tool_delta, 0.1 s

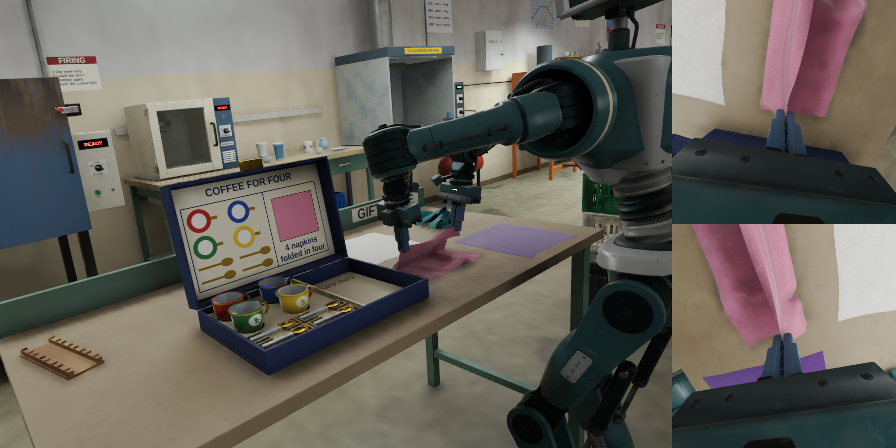R 308 373 1347, -15 99 -5, -61 -6 79, 2. L 138 373 1199, 9 99 14, 62 5 -78, 2. Base. Camera 449, -2 24 97, 100 10 0

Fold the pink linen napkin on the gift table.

R497482509500500500503 L499518509500500500499 B500500500
